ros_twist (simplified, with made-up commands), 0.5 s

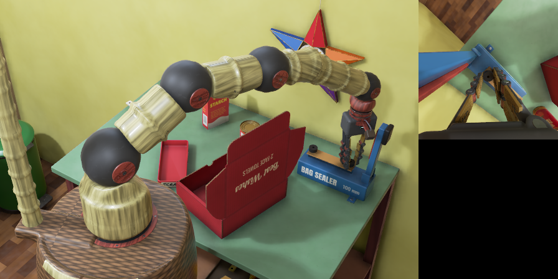R 623 -531 113, 0 1 -100, -47 88 1, 26. Base. Camera -898 -463 1425, 74 19 -64, 24 -97 -1

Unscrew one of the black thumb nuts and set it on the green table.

twist: {linear: {x: -0.001, y: 0.001, z: -0.003}, angular: {x: -0.01, y: 0.01, z: -0.82}}
gripper: {position: 0.041}
cmd_vel: {linear: {x: 0.000, y: 0.000}, angular: {z: 0.000}}
